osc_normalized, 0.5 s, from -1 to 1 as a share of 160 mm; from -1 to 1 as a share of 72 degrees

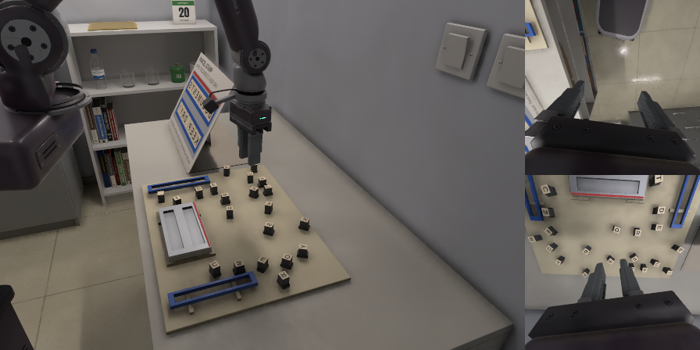R 172 -535 997, 0 1 -100, 87 49 0, 28. L 350 -16 1031, 0 0 -100, 0 100 0, 94. Base. Camera -559 -495 1381, 86 -8 -51, -9 -100 2

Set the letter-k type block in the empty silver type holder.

[-0.208, -0.369, -0.226, -0.005, 0.001, 0.215, 0.41, 0.000, 0.000, 0.000, 0.000, 0.000, 0.000, -1.00, 0.000, 0.000, 0.000]
